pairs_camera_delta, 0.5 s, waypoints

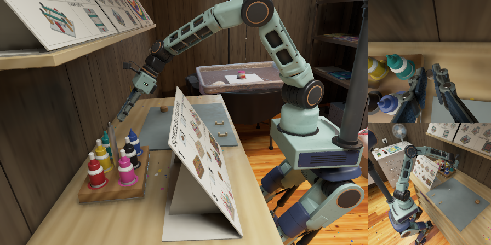R -236 -31 942, -56 82 15, -30 -36 88, 14. Base. Camera 1342, -7 -91 -40

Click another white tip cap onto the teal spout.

position x=-33 y=+18 z=-86 rotation rx=+0.1 ry=+0.0 rz=-0.6 grip=-3 | base forward=+0 left=+0 turn_left=+0.0
